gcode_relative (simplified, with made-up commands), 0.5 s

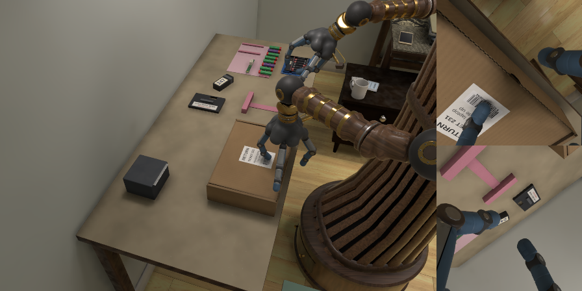R 401 -239 1036, 63 -11 -77, 75 -14 64, 40, tips 0 -30 179, 146 0 157, 0 30 179, -146 0 157. L 473 117 899, -6 2 -100, -95 31 6, 95, tips 0 62 179, 144 0 160, 0 -53 178, -146 0 157. Base. Camera 692 925 1776, 0 -71 -71, -100 1 -1

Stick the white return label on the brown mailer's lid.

T2 G91 G1 X-10.2 Y4.1 Z0.3 A0.0 B0.0 C0.0 S102.9
T2 M100 (middle) 0.3 -9.7 0.5
